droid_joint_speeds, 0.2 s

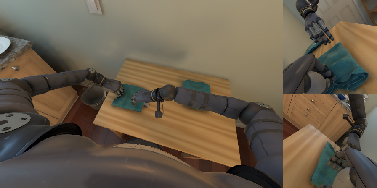R joints 56 27 -90 110 58 -42 -4, 358 78 853, 1 13 -99, 5 99 13, 45, tips 15 17 124, 21 77 125, 4 77 125, -13 77 122, -28 80 109. L joints 45 60 -79 85 138 -54 -106, 420 229 802, -2 -35 -94, 5 94 -35, 0, tips 14 -47 123, 22 -51 126, 4 -46 125, -13 -47 122, -28 -49 109. Torso joints 737. Camera 115 15 1431, 48 11 -87, 22 -98 0

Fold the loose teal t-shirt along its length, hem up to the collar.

[0.00, 0.00, 0.00, 0.00, 0.00, 0.00, 0.00, 0.53, 0.000, 0.000, 0.000, 0.000, 0.000, 0.000, 0.000, 0.000, 0.000, 0.000, 0.000, 0.000, 0.000, 0.000, 0.000, -0.03, 0.01, 0.05, -0.04, 0.11, -0.09, -0.07, 1.00, 0.000, 0.000, 0.000, 0.000, 0.000, 0.000, 0.000, 0.000, 0.000, 0.000, 0.000, 0.000, 0.000, 0.000, 0.000, 0.000]
